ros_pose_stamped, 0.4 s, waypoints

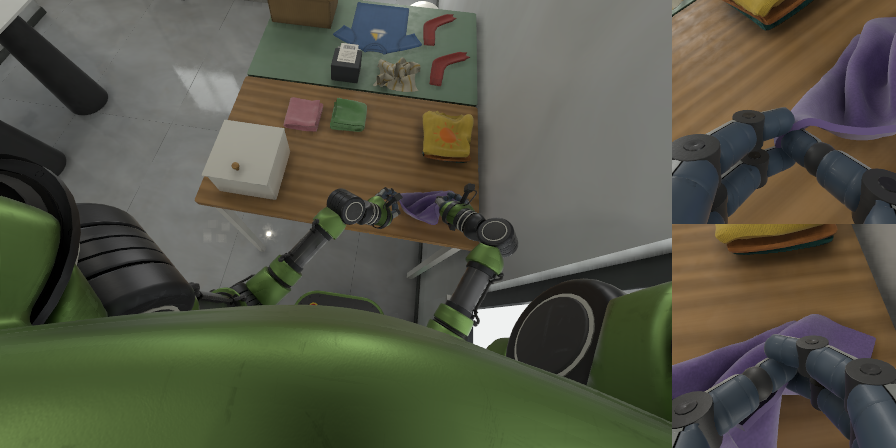R 498 -283 143, 74 -10 -67, -11 -99 4, 0, tips 0 -1 143, 12 -2 144, -12 5 147. L 479 -110 133, 73 -38 -56, -63 -70 -34, 0, tips 0 7 145, 12 -3 147, -12 2 146. Base. Camera 87 7 871, 35 5 -93, 15 -99 0
right_pose: {position: {x: 0.4984, y: -0.2833, z: 0.1430}, orientation: {x: 0.913, y: -0.041, z: 0.404, w: 0.038}}
right_gripper: {position: 0.0000}
right_thumb: {thumb_x: 0.0000, thumb_y: -0.0009, thumb_z: 0.1427}
right_index: {index_x: 0.0115, index_y: -0.0024, index_z: 0.1436}
right_middle: {middle_x: -0.0115, middle_y: 0.0050, middle_z: 0.1471}
left_pose: {position: {x: 0.4792, y: -0.1099, z: 0.1332}, orientation: {x: 0.795, y: -0.386, z: 0.468, w: 0.014}}
left_gripper: {position: 0.0000}
left_thumb: {thumb_x: 0.0000, thumb_y: 0.0066, thumb_z: 0.1446}
left_index: {index_x: 0.0115, index_y: -0.0027, index_z: 0.1468}
left_middle: {middle_x: -0.0115, middle_y: 0.0015, middle_z: 0.1457}
base: {forward: 0.0000, left: 0.0000, turn_left: 0.000}

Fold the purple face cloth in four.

right_pose: {position: {x: 0.5028, y: -0.2662, z: 0.1688}, orientation: {x: 0.907, y: -0.120, z: 0.403, w: -0.022}}
right_thumb: {thumb_x: 0.0000, thumb_y: 0.0243, thumb_z: 0.1248}
right_index: {index_x: 0.0115, index_y: -0.0198, index_z: 0.1328}
right_middle: {middle_x: -0.0115, middle_y: -0.0210, middle_z: 0.1319}
left_pose: {position: {x: 0.4889, y: -0.0815, z: 0.1597}, orientation: {x: 0.785, y: -0.403, z: 0.470, w: 0.001}}
left_gripper: {position: 0.0005}
left_thumb: {thumb_x: 0.0000, thumb_y: -0.0231, thumb_z: 0.1248}
left_index: {index_x: 0.0115, index_y: 0.0231, index_z: 0.1319}
left_middle: {middle_x: -0.0115, middle_y: 0.0242, middle_z: 0.1309}
base: {forward: -0.0001, left: 0.0000, turn_left: 0.000}
